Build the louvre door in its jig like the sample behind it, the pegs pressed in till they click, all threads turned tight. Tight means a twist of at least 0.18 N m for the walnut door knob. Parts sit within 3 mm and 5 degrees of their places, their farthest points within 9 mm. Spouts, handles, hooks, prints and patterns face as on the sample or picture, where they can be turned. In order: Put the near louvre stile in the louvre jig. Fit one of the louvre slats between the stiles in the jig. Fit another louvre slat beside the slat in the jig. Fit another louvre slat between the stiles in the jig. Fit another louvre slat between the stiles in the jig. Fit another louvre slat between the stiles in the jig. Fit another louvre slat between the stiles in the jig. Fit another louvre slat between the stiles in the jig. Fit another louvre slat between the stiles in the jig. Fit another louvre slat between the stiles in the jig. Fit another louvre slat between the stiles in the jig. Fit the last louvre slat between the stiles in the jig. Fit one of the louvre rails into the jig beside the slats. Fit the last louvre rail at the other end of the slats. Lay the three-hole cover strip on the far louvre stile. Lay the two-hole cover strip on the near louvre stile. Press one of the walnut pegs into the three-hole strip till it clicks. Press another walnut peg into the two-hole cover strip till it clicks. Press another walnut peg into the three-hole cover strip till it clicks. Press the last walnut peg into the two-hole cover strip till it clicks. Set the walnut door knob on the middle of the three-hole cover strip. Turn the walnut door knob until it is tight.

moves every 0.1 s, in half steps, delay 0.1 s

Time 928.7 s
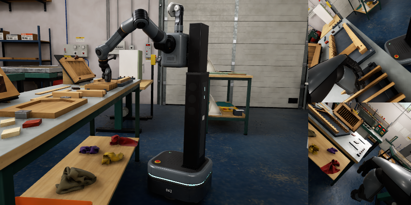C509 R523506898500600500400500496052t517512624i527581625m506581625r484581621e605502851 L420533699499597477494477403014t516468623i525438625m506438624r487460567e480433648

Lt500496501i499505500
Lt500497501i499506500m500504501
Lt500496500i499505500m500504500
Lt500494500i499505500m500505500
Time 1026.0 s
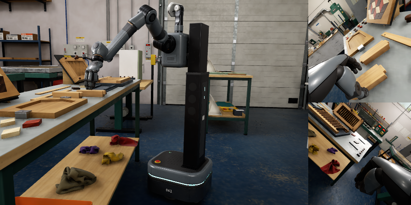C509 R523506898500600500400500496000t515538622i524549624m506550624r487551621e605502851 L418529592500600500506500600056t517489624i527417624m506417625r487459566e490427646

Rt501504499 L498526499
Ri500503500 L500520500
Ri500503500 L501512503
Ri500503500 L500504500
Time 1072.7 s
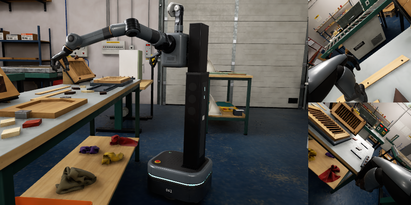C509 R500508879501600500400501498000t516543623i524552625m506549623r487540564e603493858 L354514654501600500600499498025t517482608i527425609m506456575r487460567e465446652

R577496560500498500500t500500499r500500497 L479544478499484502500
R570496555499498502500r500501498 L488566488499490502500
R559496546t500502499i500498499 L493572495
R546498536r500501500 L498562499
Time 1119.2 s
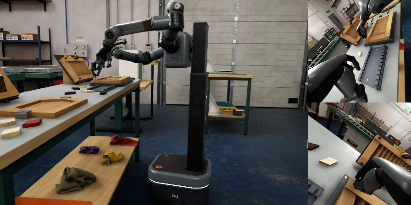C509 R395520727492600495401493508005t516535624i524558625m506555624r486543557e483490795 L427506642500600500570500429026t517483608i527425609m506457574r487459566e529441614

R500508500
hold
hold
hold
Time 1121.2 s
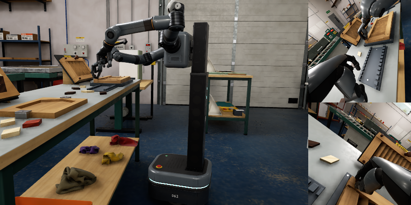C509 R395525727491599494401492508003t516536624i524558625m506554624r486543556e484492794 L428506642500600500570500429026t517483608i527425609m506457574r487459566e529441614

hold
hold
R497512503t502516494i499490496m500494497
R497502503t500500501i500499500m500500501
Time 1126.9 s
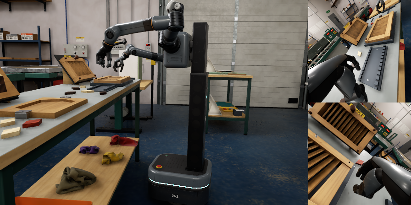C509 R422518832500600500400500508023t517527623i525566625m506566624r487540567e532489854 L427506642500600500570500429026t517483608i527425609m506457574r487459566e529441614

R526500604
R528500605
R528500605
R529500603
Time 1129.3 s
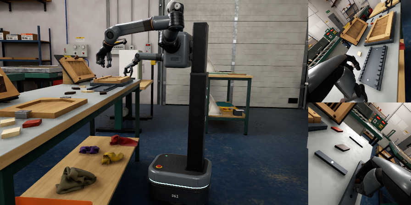C509 R437534890500600500400500508016t517530623i525562625m506562624r487540567e544486858 L427506642500600500570500429026t517483608i527425609m506457574r487459566e529441614

Rt500504500i500495500m500496500 L500500500
R500502500t500505500i500495500m500496500
Rt500499500i500500499m500496500
Ri500500499m500496500
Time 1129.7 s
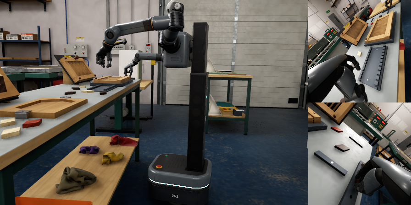C509 R436534890500600500400500508009t516532624i525558625m506558624r487540567e544486858 L427506642500600500570500429026t517483608i527425609m506457574r487459566e529441614

R500500500m500495500
R502490501m500495500
R502478501t501506499i500498500m500500499r500500499
R500468500t501511497i500497499m500500498r500500497
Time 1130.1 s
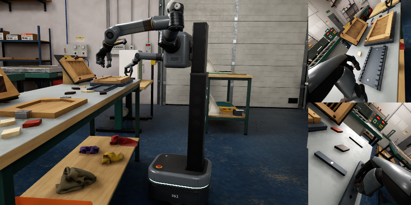C509 R437532890500600500400500508009t516530624i525559624m506553625r487540567e544486858 L427506642500600500570500429026t517483608i527425609m506457574r487459566e529441614

R499464497t501509498m500502499
R500456500i500496498m500499499r500500497e501476507
R500446500r500500497
R501438492i500495499r500500497
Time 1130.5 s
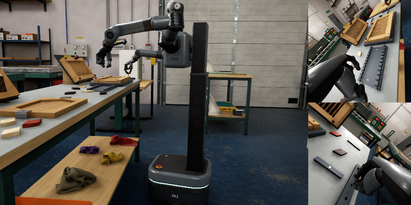C509 R437524890500600500400500508006t516534623i525560624m506554624r487540564e544483859 L427506642500600500570500429026t517483608i527425609m506457574r487459566e529441614

R500438478r500500497
R501454451
R500474422r500500497
R501490403t501506498i500494498r500501498
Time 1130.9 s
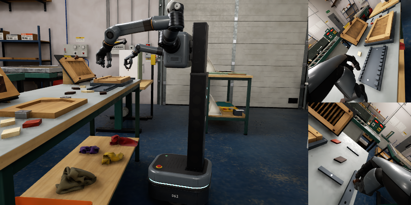C509 R437513882500600500400500508006t516534623i525560625m506554623r487540560e546478860 L427506642500600500570500429026t517483608i527425609m506457574r487459566e529441614

R500496396t501507498m500498500r500501498
R499502392t501508498i499493498
R501502392t501509498r500501498
R501502392m500497499
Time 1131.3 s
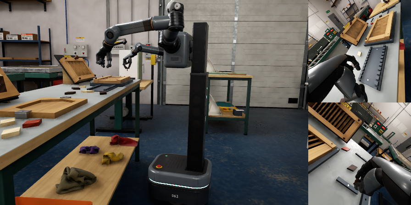C509 R437512859500600501400500509006t516534623i525559625m506554624r487541558e550478860 L427506642500600500570500429026t517483608i527425609m506457574r487459566e529441614

R501502392t501510498i499492498r500501499
R501500392
R500500394
R499500393
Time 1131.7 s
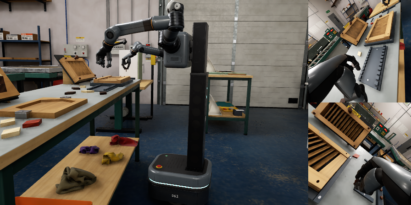C509 R437512839500600501400500509005t516535624i525559625m506553624r487542557e547481860 L427506642500600500570500429026t517483608i527425609m506457574r487459566e529441614

R499500392
R501502392
R502500390
R500500394500498500500
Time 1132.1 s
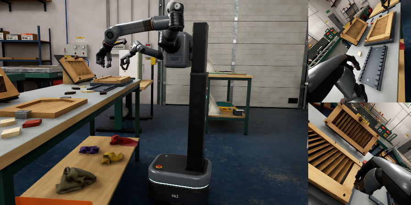C509 R437512812500600500400500509005t516535624i525559625m506553624r487542557e538487857 L427506642500600500570499429026t517483608i527425609m506457574r487459566e529441614

R501500392e435518473
R501502392
R501500392
R500500394
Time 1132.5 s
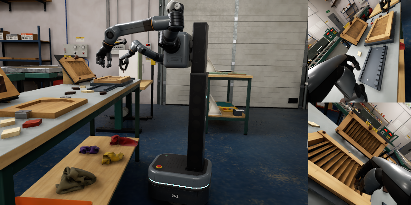C509 R438512789500600500400500508005t516535624i525559625m506553624r487542557e524492851 L427506642500600500570499429026t517483608i527425609m506457574r487459566e529441614

R501500392
R501500392
R501500392
R501500392e433500431
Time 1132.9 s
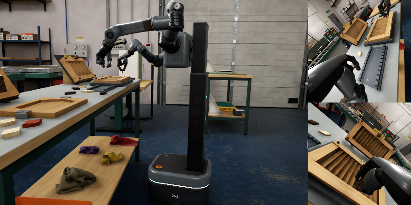C509 R438512765500600500400500508005t516535624i525559625m506553624r487542557e508495839 L427506642500600500570499429026t517483608i527425609m506457574r487459566e529441614

R501500392e437496427
R500500394e443496422
R502502395
R501500403
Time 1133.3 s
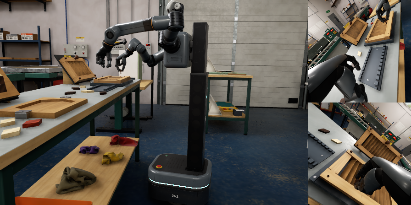C509 R438512742500600500400500508005t516535624i525559625m506553624r487542557e494495823 L427506642500600500570499429026t517483608i527425609m506457574r487459566e529441614

R501502414
R503510436t503509497i499491497m500499500r500501500
R500516457
R500522478
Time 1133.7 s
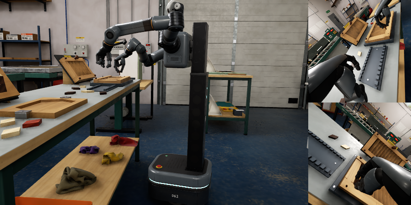C509 R438514725500600500400500508005t516535624i525559625m506554624r486543557e487495807 L427506642500600500570500429026t517483608i527425609m506457574r487459566e529441614

R500522494
Rt501508498i499492497
R501504503t501506498i499493497m500500499
hold
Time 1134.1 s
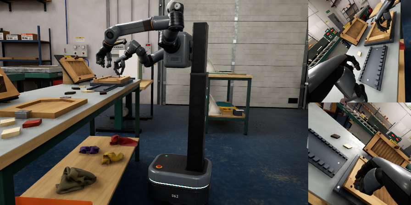C509 R438517723500600500400500508005t516534624i525559625m506553624r486543557e487496805 L427506642500600500570500429026t517483608i527425609m506457574r487459566e529441614

hold
R502504501497500501500i500494498m500500501
R506508502494500504500
R507510503493500506500
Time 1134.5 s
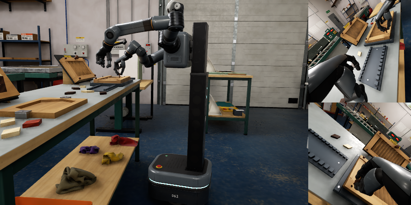C509 R438518723499600499400499508006t516534623i525559625m506554624r486543557e488496806 L427506642500600500570500429026t517483608i527425609m506457574r487459566e529441614

R507510503494500504500e508504516
R505512504
R502512501499500502500
R500512500
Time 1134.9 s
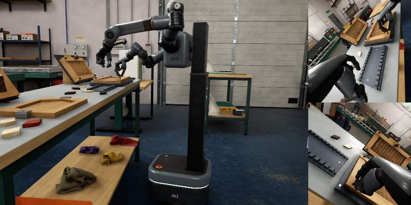C509 R440520724497600495400497508006t516534623i525559625m506554625r486543557e490498809 L427506642500600500570500429026t517483608i527425609m506457574r487459566e529441614

R500510500
R500506500
hold
hold
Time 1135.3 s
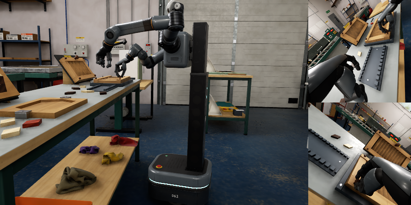C509 R440522724496600495400497508006t516534623i525559625m506554625r486543557e490498809 L427506642500600500570500429026t517483608i527425609m506457574r487459566e529441614

R497500501
R496500500
R495500502
R495500502
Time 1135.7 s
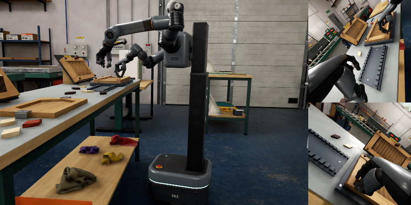C509 R439522724496600495400497508006t516534623i525559625m506554625r486543557e490498809 L427506642500600500570500429026t517483608i527425609m506457574r487459566e529441614

R497504501
R500508500
R500510500
R500512500t502507498m500499499
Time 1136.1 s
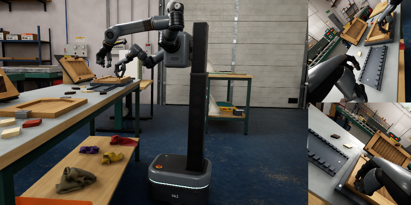C509 R439523724496600495400496508006t516534623i525559625m506554625r486543557e490499809 L427506642500600500570500429026t517483608i527425609m506457574r487459566e529441614

R500510500t502508498i499493498m500498499
Rt502509497m500498498
Rm500498499
Rt501509498i499492497
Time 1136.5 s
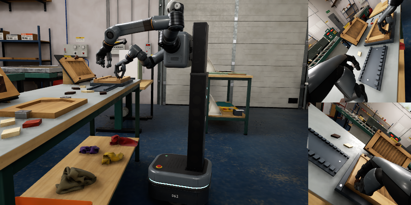C509 R439524724496600495400496508005t516534623i525559625m506553624r486543557e491499809 L427506642500600500570500429026t517483608i527425609m506457574r487459566e529441614

Rt502512497i499490496m500497499
R502508501t503521493i499486494m500493496r500499501
R502512501t504529488i499483493m500490494
R499514502
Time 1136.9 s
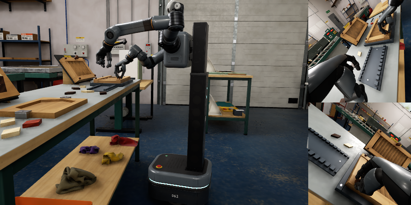C509 R439524724496600495400496508003t516535623i525559624m506552623r486542557e491499809 L427506642500600500570500429026t517483608i527425609m506457574r487459566e529441614

R499518502t505527488i498481492m500493497r500501499
R499522502i498480491m500495498
R499524502i498479491
hold
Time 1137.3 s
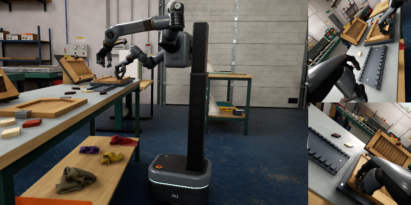C509 R439525724495600495400496508000t515537622i525560625m506548621r486543557e491500810 L428506642500600500570500429026t517483608i527425609m506457574r487459566e529441614

Rt505527488i499483494m500493496
hold
hold
R497512503t502514495i499491497m500499499
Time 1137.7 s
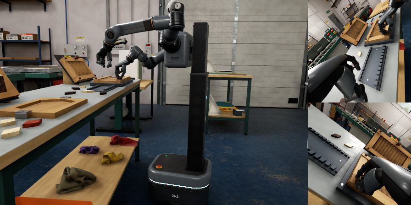C509 R439525724495600495400495508000t515538622i525560625m506545620r486543557e491500810 L428506642500600500570500429026t517483608i527425609m506457574r487459566e529441614

R497502503t500499500i500499500m500502501
R497500503i500501500m500503501
R497498501t500498500m500504502
R498492499503502497500t500499500i500502500m500506502
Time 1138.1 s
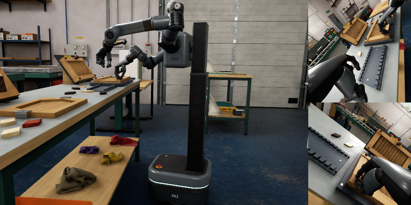C509 R439525724496600495400496508002t516535623i525562625m506546620r486543557e491500810 L427506642500600500570500429026t517483608i527425609m506457574r487459566e529441614

R500484496504500495500t500498500i500502500m500506502
R500482494507500494500t500497499i500503499m500507501
R500484496507500494500t500498500i500501500m500507501r500499502
R500490496503500497500i500499499m500508501r500499505
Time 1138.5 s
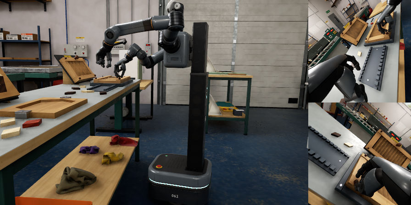C509 R439522723500600499400500508009t515533622i525564625m506553622r486543557e489498807 L427506642500600500570500429026t517483608i527425609m506457574r487459566e529441614

Rt501499501m500507502r500497507
Ri500499500m500505502r500498507
Rm500503501
Rt501502500i500498500m500499501r500500504
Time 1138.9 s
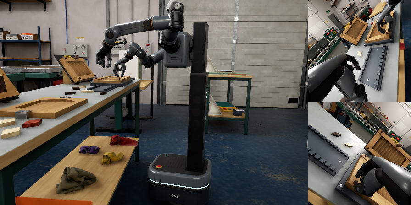C509 R439521723500600500400500508014t516531623i525563625m506561624r487540564e488497806 L427506642500600500570500429026t517483608i527425609m506457574r487459566e529441614

R500498500t501505500i499494500m500496500r500500502
hold
Rt500504500i500495500m500495500
R500502500t500504500i499494499m500495500
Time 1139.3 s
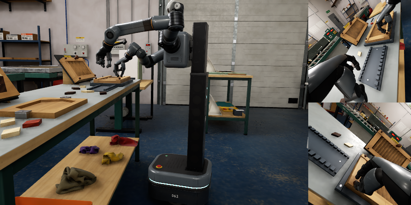C509 R439521723500600500400500508006t517535623i524558625m506558624r487540567e488497806 L427506642500600500570500429026t517483608i527425609m506457574r487459566e529441614

R500504500i499494500
R500506500t500504500m500495500
R499510502t500504500m500497500
R501516503t500504500
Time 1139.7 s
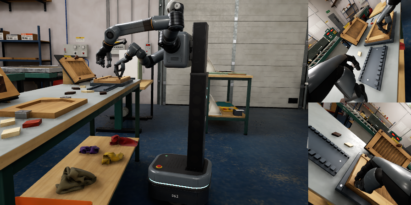C509 R439522723500600500400500508000t517539623i524552625m506552624r487540567e489498806 L427506642500600500570500429026t517483608i527425609m506457574r487459566e529441614

R502520501t500504499i500497499m500499500e500500504
R502526501t501509496i499494497m500497499r500500497
R502528501t502515494i499491496m500495498
R502532501r500500497
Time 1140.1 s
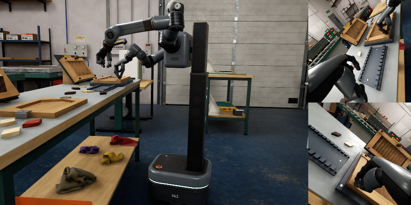C509 R438523723499600500400499508000t517540623i524551624m506549622r487540565e489497806 L428506642500600500570500429026t517483608i527425609m506457574r487459566e529441614

Rr500500497
Ri499490497r500500497
hold
Ri499491496r500500497
